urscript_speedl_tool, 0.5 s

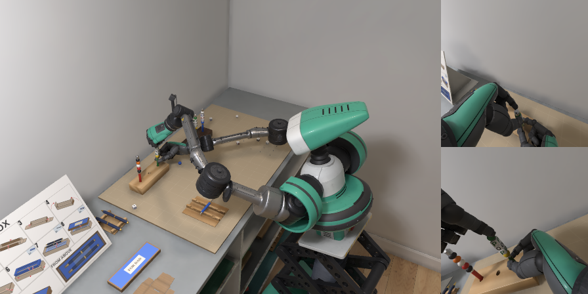R -261 1018 1317, -71 37 -60, -65 -1 76, 0, tips 16 37 124, 16 56 125, 6 45 63, -10 43 56, -22 42 51. L -261 921 1311, -12 91 39, 95 -1 32, 9, tips 15 -29 124, 15 -62 126, 7 -44 68, -10 -42 60, -22 -40 54. Base. Camera 1092, 0 58 81, 100 -1 0

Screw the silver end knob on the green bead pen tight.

speedl(in_tool([0.000, 0.000, 0.000, 0.00, 0.00, 0.00]), a=5) # right
rq_move(255) # right
set_thumb([0.000, 0.000, 0.000]) # right
set_index([0.000, 0.000, 0.000]) # right
set_middle([0.000, 0.000, 0.000]) # right
set_ring([0.000, 0.000, 0.000]) # right
set_little([0.000, 0.000, 0.000]) # right
speedl(in_tool([0.000, 0.002, -0.002, 0.46, 0.00, -1.01]), a=5) # left
rq_move(228) # left
set_thumb([0.000, 0.000, 0.000]) # left
set_index([0.000, 0.002, -0.001]) # left
set_middle([0.000, 0.000, 0.004]) # left
set_ring([0.000, 0.002, 0.007]) # left
set_little([0.002, 0.002, 0.005]) # left
set_base([0.000, 0.000, 0.000])
